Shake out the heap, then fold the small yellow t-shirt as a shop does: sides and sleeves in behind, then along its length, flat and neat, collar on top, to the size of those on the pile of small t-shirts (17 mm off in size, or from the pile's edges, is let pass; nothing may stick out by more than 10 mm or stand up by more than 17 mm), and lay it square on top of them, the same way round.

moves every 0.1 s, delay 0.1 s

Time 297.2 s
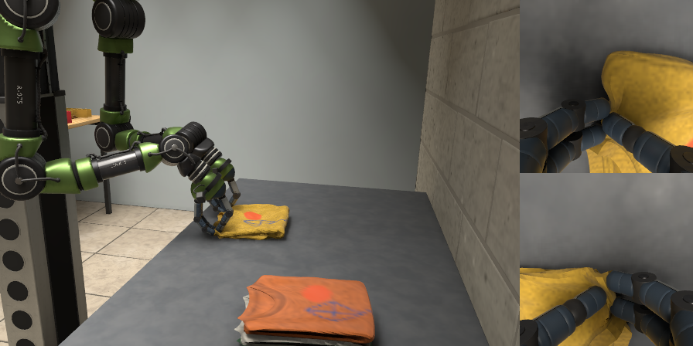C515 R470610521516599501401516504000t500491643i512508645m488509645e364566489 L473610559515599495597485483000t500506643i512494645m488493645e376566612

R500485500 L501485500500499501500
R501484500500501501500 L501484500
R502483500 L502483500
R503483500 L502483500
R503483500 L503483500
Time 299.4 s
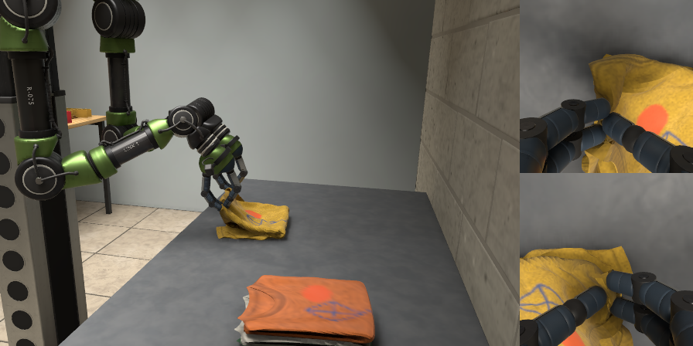C515 R475593521513599501401513505000t500492643i512508645m488509645e374567493 L478593559512599495598488485000t500506643i512494645m488493645e384567607

R513480499501501501500 L513480499
R518476498501501502500 L518476498
R522473497 L522473498500499501500
R526473497500501502500 L526473498500499502500
R528474497 L528474498
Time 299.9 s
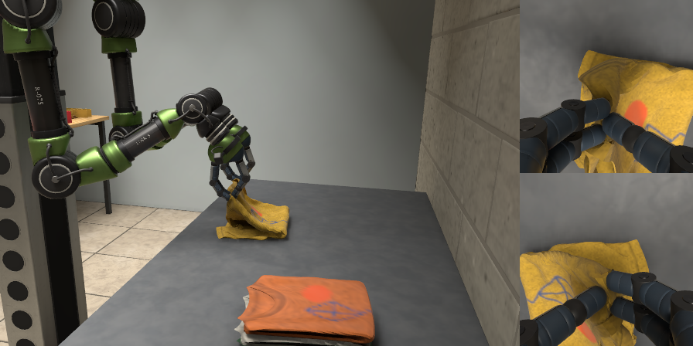C515 R482585520511599502401511507000t500492643i512508645m488509645e382567496 L485585558511599495598489486000t500506643i512494645m488493645e391567602

R530475497500501502500 L530475497500499502500
R532476497 L532476497
R533478497500501501500 L534478496500498501500
R535480496500501501500 L535480496500499501500
R535483497501501501500 L535483496500499502500
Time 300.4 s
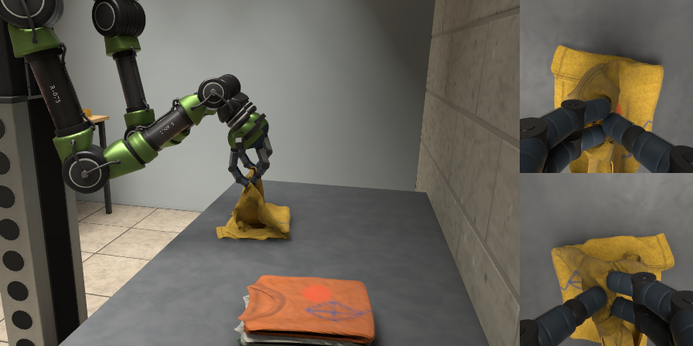C515 R494576519509600502401509508000t500492643i512508645m488509645e397565500 L497576557508600496599491487000t500506643i512494645m488493645e406565595

R536486496501501501500 L536486497500499502500
R537489496501502501500 L537489497
R537491496500502501500 L538491497500499501500
R538492496500501501500 L538492497500499501500
R539493496500501501500 L538493496500499501500
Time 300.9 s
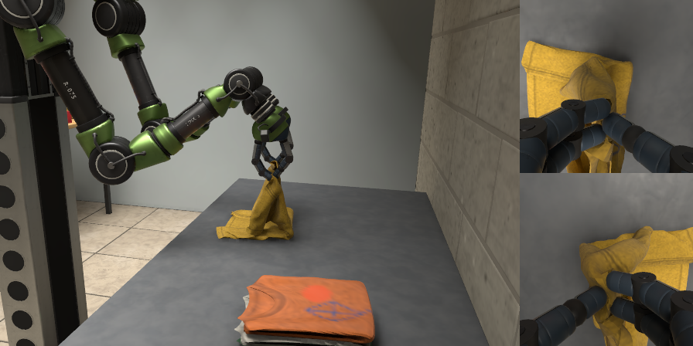C515 R509571517507600503401506510000t500492643i512508645m488509645e412560502 L512571555505600496599494489000t500506643i512494645m488493645e421560590

R539495496500501501500 L538495496500499501500
R539497496501501501500 L539496496500498501500
R538499496501501501500 L539499497
R537501496501501501500 L538501496500499501500
R537504496500501501500 L537504496500499501500
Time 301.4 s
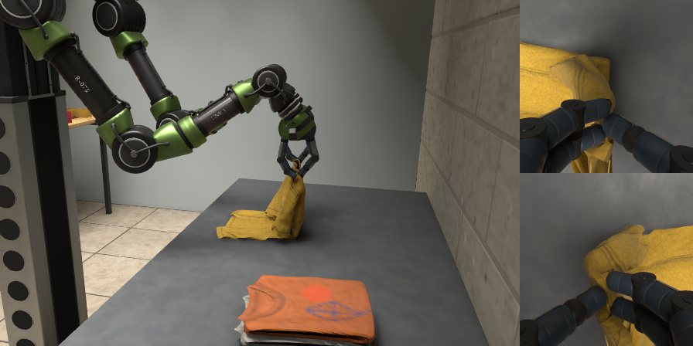C515 R524570516504600503401504511000t500492643i512508645m488509645e426553503 L527570554503600496599496490000t500506643i512494645m488493645e434554586

R536506496500501501500 L537506496500499501500
R534508497500501501500 L534508497
R531508497 L531508498500499501500
R525507498 L524508498
R518506498501501500500 L518506498
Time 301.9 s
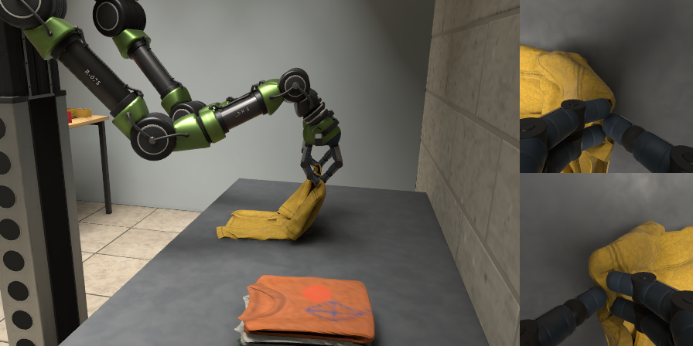C515 R538573514502600503401502512000t500492643i512508645m488509645e437545503 L541573552501600496600499492000t500506643i512494645m488493645e444546584

R510503499 L510503499
R504501499
L501499500
hold
hold
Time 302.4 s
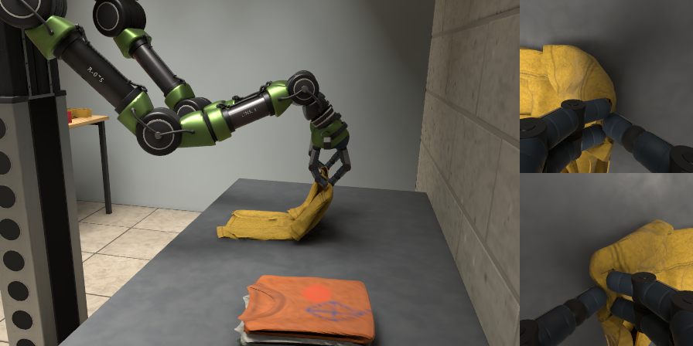C515 R542575514502600504401501513000t500492643i512508645m488509645e440542503 L545575552501600496600499492000t500506643i512494645m488493645e448543583

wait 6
Re504503501 Le503503499
R499498500e505506501 Le505507499
Re506510501 L499498500e506511499
Re507512501 Le507512498
Re508514501 Le508514498
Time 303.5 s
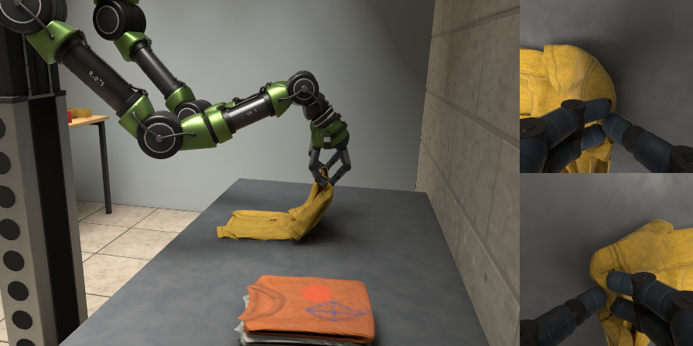C515 R542575514502600504401502513000t500492643i512508645m488509645e441544503 L545575552501600496600498492000t500506643i512494645m488493645e448545583

Re508516501 Le508516498
Re509517501 Le509517498
Re510517501 Le510518497
Re510518502 Le510518497
Re511518502 Le510518497
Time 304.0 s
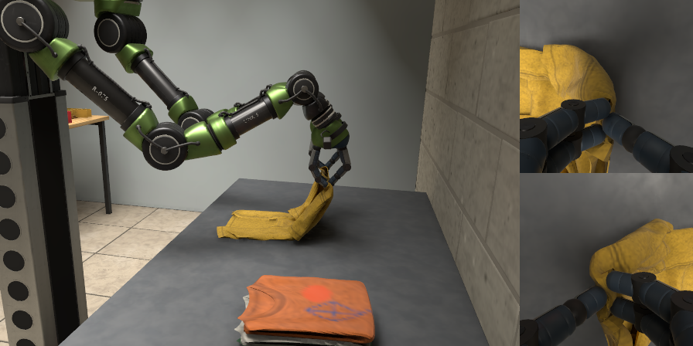C515 R542575514502600504401502513000t500492643i512508645m488509645e443551503 L545575552501600496600498492000t500506643i512494645m488493645e451552582

Re511518502 Le511518497
R499499500e511517502 L499499500e511518497
Re511516502 Le511517497
Re510515501 Le510515497
Re509512501 Le509513498
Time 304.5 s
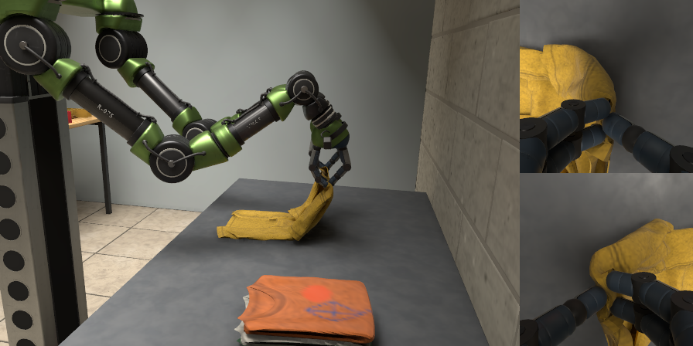C515 R542575514502600504401502513000t500492643i512508645m488509645e447559504 L545575552501600496600498492000t500506643i512494645m488493645e454559581

Re508510501 L499500500e508510498
R499500500e506508501 Le506508499
Re505505501
hold
hold
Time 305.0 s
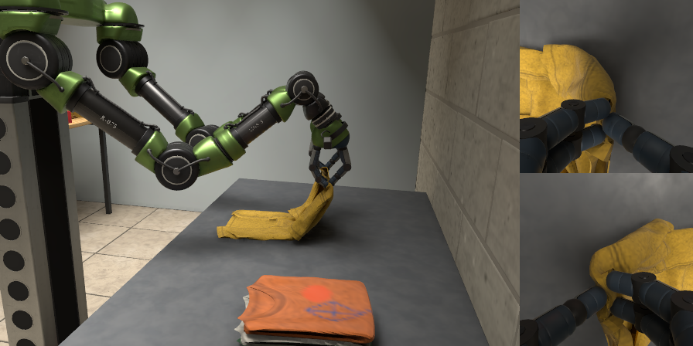C515 R542575514502600504401502513000t500492643i512508645m488509645e449563504 L545575552501600496600498492000t500506643i512494645m488493645e457564580

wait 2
R501501500 L502501500
R505503500 L505503500
R510506499 L510505499499499500500
R515508499500500501500 L514508499499499501500
R518511498 L518511499
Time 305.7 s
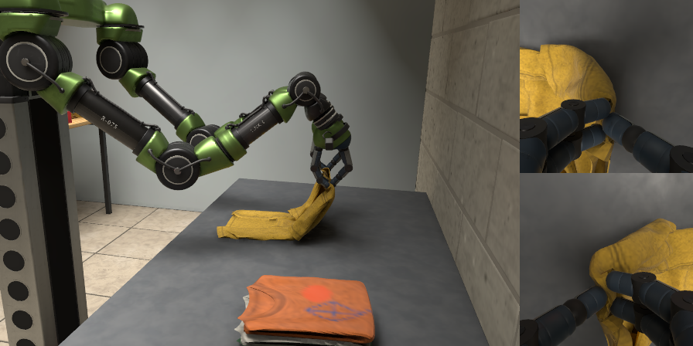C515 R543576514502600504401501513000t500492643i512508645m488509645e450563504 L546575552501600496600499492000t500506643i512494645m488493645e457564580

R521513498 L521514499500499501500
R521516497500501501500 L522515498
R522516497 L522516498500499501500
R520518497 L521518498
R520518498500501500500 L520519498499499501500
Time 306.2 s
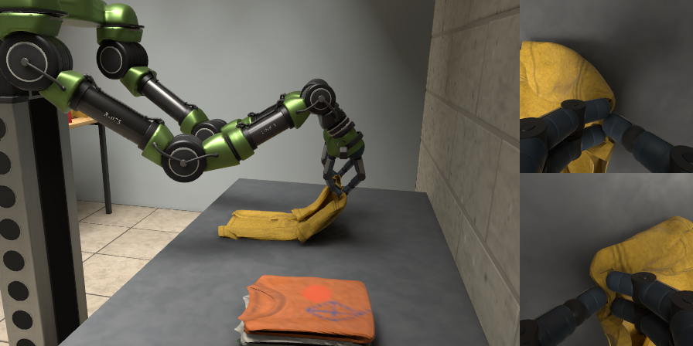C515 R552581513500600504401499514000t500492643i512508645m488509645e454557503 L555581551499600496600501493000t500506643i512494645m488493645e461559580

R518520498501501501500 L518520498
R518521498 L518521498499499500500
R516523498501501501500 L516523498500499500500
R515524499 L515523499500499501500
R513524499500501501500 L513524499
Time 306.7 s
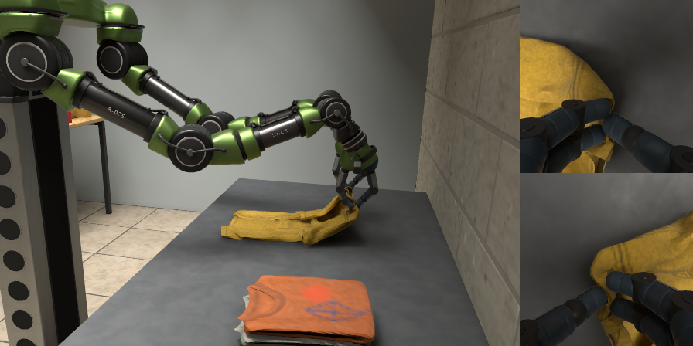C515 R559589512498600505401498515000t500492643i512508645m488509645e458551503 L562589550498600495600502494000t500506643i512494645m488493645e465553579

R511524499 L511524499500499501500
R509525499500501501500 L509526499
R507526499 L508526500499499500500
R505525499501501500500 L505525500499499501500
R503523499501501500500 L504523500
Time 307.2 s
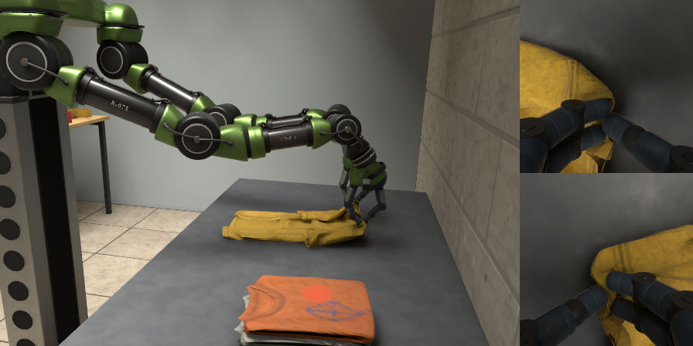C515 R565599512497600505401496516000t500492643i512508645m488509645e462543503 L567599550496600495600504496000t500506643i512494645m488493645e469547579

R502518500 L502519500
R500514500 L500514500500499500500
R498508500500500500500 L499508501
hold
hold
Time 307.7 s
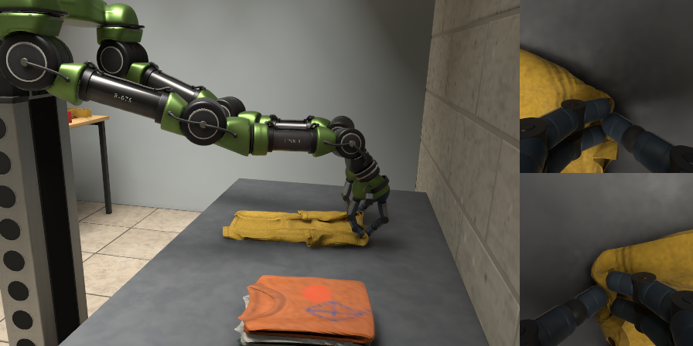C515 R566607512496600506402495517000t500492643i512508645m488509645e466535503 L569607549495600494600505497000t500506643i512494645m488493645e471542578

hold
hold
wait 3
L496498501
hold
hold
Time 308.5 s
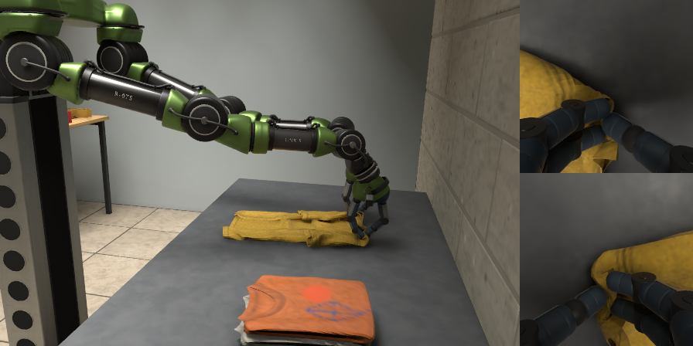C515 R566608512496600506401495516000t500492643i512508645m488509645e466534503 L569607549495600494600505497000t500506643i512494645m488493645e471541578

L496498500
hold
hold
L497499501
hold
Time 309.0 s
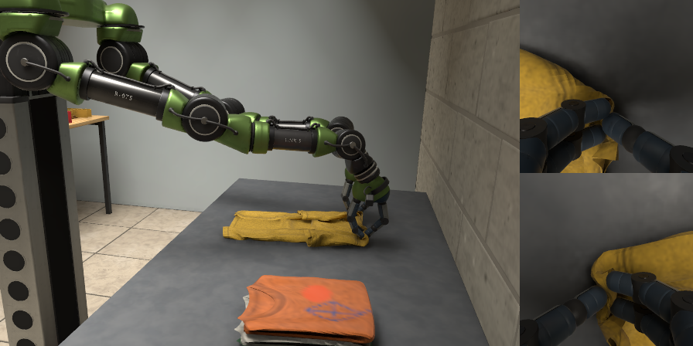C515 R566608512496600506401495516000t500492643i512508645m488509645e466534503 L569607549495600494600505497000t500506643i512494645m488493645e471543578

R497499500500500499500t500504499 L497499501500500499500t500496499i500503499
R495500500500500497500i500497499 L496501501500500497500t500500501i500499500m500501499
R494500500499501494500t500503500i500498500m500496499 L496501501500500494500t500507502i500493501m500495501
R494500500499501493500t500499501i500501501m500499500 L497500501500500492500t500510502i500491501m500493501
R497499499498500492500t500492502i500507501m500506501 L499499500500500492500t500512502i500490502m500490502
R500498499498500492500t500490502i500509501m500508501 L501498500500500492500i500493501
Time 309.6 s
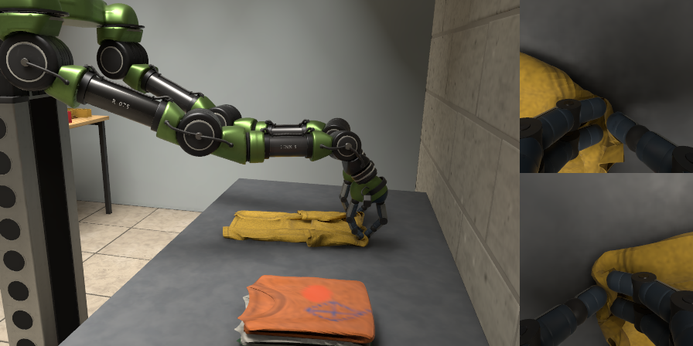C515 R566608512500600505401500517001t500491644i512509645m488509646e462544503 L568608550500600494600500497005t500511645i512489646m488490646e468549579

R501498499499500492500t500490501i500509501m500509501 L502498500500500492500t500507500i500493500m500493500
R502497500499500491500t500492501i500508501m500508501 L502497500500500491500t500505500m500495500
R502497499499500491500t500494500i500506500m500506500 L502497500499500491500t500506500i500494500m500494500
R502497500498500491500t500494500i500506500m500506500 L502496500499500491500t500505500i500495500m500495500
R501497500499500493500t500496500 L501497501500500493500m500496500
